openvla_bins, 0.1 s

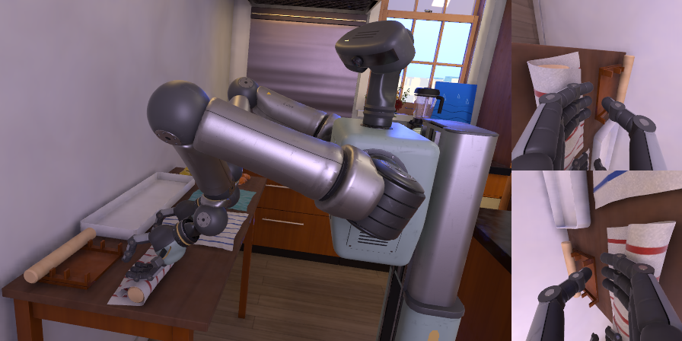R -273 180 1045, -82 50 26, 55 83 14, 13, tips 0 -16 145, 23 14 147, 0 15 147, -23 15 147. L -295 222 880, -83 49 26, -53 -83 -14, 14, tips 0 17 145, 23 -14 147, 0 -15 147, -23 -15 147. Base. Camera 545, 8 -96 -27

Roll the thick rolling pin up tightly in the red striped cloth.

125 127 128 128 128 128 28 128 128 128 128 128 128 128 128 128 128 128 128 125 127 128 129 128 129 29 128 128 128 128 128 128 128 128 128 128 128 128 128 128 128
